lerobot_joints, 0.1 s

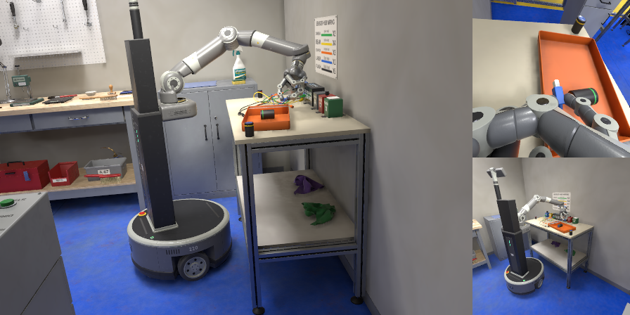R joints 5 54 -43 67 -39 94 149, 517 -449 960, -54 -47 -69, -78 58 22, 7, tips 0 -1 167, 30 -53 61, 0 29 182, -30 -54 60. Torso joints 661. Base. Camera -406 -2128 1274, 33 89 -30, 93 -37 -8
{"j1.pos": 4.9, "j2.pos": 54.5, "j3.pos": -43.3, "j4.pos": 67.1, "j5.pos": -39.4, "j6.pos": 94.4, "j7.pos": 149.3, "grip.pos": 5, "thumb_x.pos": 0.0, "thumb_y.pos": -1.1, "thumb_z.pos": 167.2, "index_x.pos": 30.3, "index_y.pos": -53.3, "index_z.pos": 61.4, "middle_x.pos": 0.0, "middle_y.pos": 29.3, "middle_z.pos": 181.7, "ring_x.pos": -30.3, "ring_y.pos": -53.9, "ring_z.pos": 60.3, "t1.pos": 660.8, "forward.pos": 0.0, "left.pos": 0.0, "turn_left.pos": 0.0}

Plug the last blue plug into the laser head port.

{"j1.pos": 5.0, "j2.pos": 58.1, "j3.pos": -42.9, "j4.pos": 58.3, "j5.pos": -40.2, "j6.pos": 102.6, "j7.pos": 145.5, "grip.pos": 0, "thumb_x.pos": 0.0, "thumb_y.pos": 11.0, "thumb_z.pos": 158.4, "index_x.pos": 30.3, "index_y.pos": -52.3, "index_z.pos": 61.3, "middle_x.pos": 0.0, "middle_y.pos": 7.2, "middle_z.pos": 175.1, "ring_x.pos": -30.3, "ring_y.pos": -53.1, "ring_z.pos": 59.7, "t1.pos": 660.9, "forward.pos": 0.1, "left.pos": 0.0, "turn_left.pos": 0.0}
